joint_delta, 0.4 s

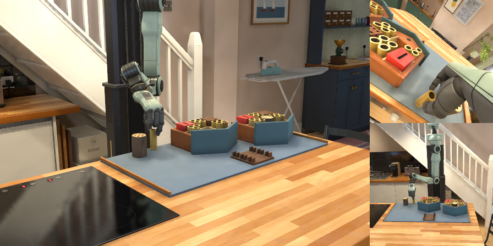R joints 55 -2 118 27 -90 -44, 401 -278 1022, 0 0 -100, 100 -9 0, 20, tips 19 29 149, 20 83 150, 8 53 89, -13 48 79. Torso joints 831. Base. Camera 1713 -1405 1494, -69 68 -25, 71 71 0

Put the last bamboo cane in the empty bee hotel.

R500500500500500500490t500507500i501491500m500500500r500500500 B500500500
